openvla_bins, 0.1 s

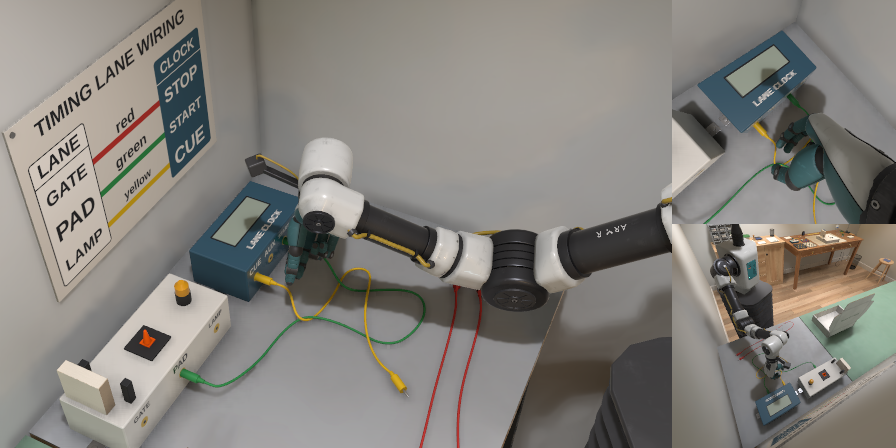R -68 76 1335, -26 93 25, 11 -23 97, 24, tips 15 27 124, 23 66 126, 6 67 125, -10 40 63, -21 39 59. Base. Camera 1052, 1 -73 -68

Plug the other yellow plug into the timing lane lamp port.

137 131 121 132 105 114 64 128 128 128 128 128 128 128 128 128 128 128 128 128 128 129 128 128 128
